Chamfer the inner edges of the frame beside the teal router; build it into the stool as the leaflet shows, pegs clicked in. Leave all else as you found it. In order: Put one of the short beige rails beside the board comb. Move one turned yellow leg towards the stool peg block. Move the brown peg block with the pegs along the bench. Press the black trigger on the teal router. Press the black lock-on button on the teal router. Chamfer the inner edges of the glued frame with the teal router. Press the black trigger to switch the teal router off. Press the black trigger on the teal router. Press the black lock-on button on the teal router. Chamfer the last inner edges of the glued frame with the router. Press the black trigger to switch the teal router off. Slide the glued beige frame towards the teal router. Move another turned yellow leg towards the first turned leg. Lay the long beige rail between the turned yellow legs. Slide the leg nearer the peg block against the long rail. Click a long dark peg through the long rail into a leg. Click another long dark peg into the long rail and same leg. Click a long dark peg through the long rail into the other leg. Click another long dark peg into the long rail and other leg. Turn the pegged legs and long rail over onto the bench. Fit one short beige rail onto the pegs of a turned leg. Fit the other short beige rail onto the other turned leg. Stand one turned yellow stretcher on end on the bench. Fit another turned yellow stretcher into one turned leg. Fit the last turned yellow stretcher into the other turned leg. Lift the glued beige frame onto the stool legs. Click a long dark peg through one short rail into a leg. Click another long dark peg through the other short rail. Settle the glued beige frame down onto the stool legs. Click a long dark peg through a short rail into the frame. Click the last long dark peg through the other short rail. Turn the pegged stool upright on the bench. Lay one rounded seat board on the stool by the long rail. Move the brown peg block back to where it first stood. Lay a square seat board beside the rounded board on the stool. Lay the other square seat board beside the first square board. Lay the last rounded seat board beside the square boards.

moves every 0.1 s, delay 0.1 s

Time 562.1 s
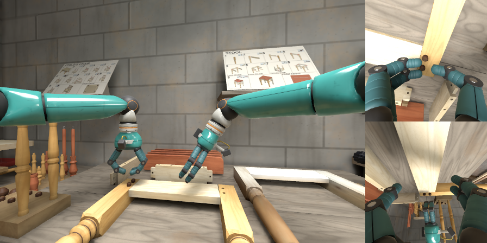C501 R506537362443582510484501401098t500442645i512556647m488557647e576485291 L455545365499600501400499492018t500519630i512483631m488485630e407492308 E512500

hold
L500498501
L500489508503499499500
L501477516506497498500e500487503
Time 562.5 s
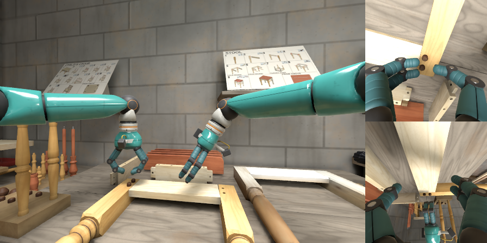C501 R506538362443582510484500401098t500442645i512556647m488557647e576485291 L455544365499600501400499492023t500521630i512481631m488481631e407492308 E512500

L502464524509496497500
L502457528510496496500
L501453528511496495500
L501451527512495495500
